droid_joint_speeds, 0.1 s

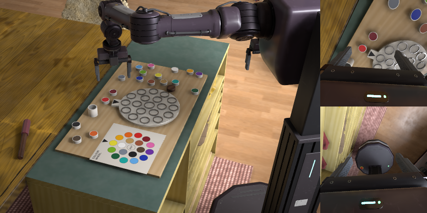R joints 3 -1 -35 111 3 -115 32, 370 -26 87, -1 1 -100, 0 -100 -1, 110. L joints 45 90 -59 78 -75 3 80, 354 597 115, 3 0 -100, 2 -100 0, 110. Torso joints 721. Base. Camera -1139 719 1100, 78 -16 -61, -19 -98 2

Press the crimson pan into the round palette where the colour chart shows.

[0.00, 0.00, 0.00, 0.00, 0.00, 0.00, 0.00, 0.00, 0.05, -0.17, 0.07, -0.22, -0.16, -0.09, -0.32, 0.00, 0.000, 0.000, 0.000, 0.00]
